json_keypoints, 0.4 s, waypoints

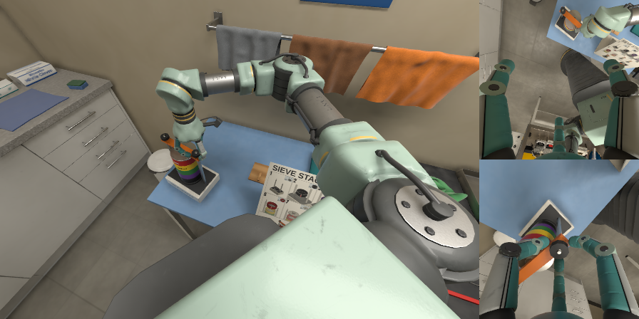R 502 -120 1067, -1 0 -100, -66 75 1, 37, tips 0 -27 147, 23 13 147, -23 13 147. L 478 69 1532, 0 0 -100, 0 -100 0, 142, tips 0 82 147, 71 -41 147, -71 -41 147. Base. Head -32 52. Camera 91 -41 1531, 52 -33 -79, -53 -85 0
{"right": {"points": [503.5, -119.7, 1186.6, 521.0, -141.2, 1066.4, 483.2, -98.5, 1066.8], "thumb": [0.0, -26.8, 146.7], "index": [22.9, 12.9, 146.9], "middle": [-23.0, 13.2, 146.5]}, "left": {"points": [478.2, 69.1, 1651.8, 478.2, -11.9, 1531.8, 478.1, 150.2, 1531.8], "thumb": [0.0, 82.0, 146.6], "index": [71.1, -41.0, 146.5], "middle": [-71.1, -41.0, 146.5]}, "base": [0.0, 0.0, 0.000], "head": [-0.558, 0.908]}

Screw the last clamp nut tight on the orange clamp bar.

{"right": {"points": [502.4, -119.3, 1186.4, 529.0, -126.8, 1066.2, 473.8, -111.4, 1066.7], "thumb": [0.0, -26.5, 146.7], "index": [23.0, 13.1, 146.9], "middle": [-23.1, 13.2, 146.5]}, "left": {"points": [478.2, 69.2, 1651.8, 478.2, -11.9, 1531.9, 478.2, 150.2, 1531.7]}, "base": [0.1, 0.0, 0.000]}
